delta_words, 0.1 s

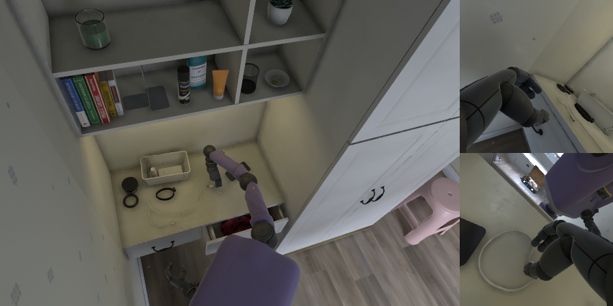R 69 1637 892, -1 100 0, 32 0 -95, 35, tips 17 15 105, 26 66 106, 7 66 106. L -113 1626 410, -12 21 97, 99 0 13, 36, tips 17 -15 106, 26 -66 107, 7 -66 107. Camera 1688, 8 83 55, 100 -9 0

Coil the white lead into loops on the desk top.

R left 7 down 16 near 5 tipright 1 open 1t500499500i500500500m500500500 L right 0 tipaway 0 close 1t500500500i500500500m500500499
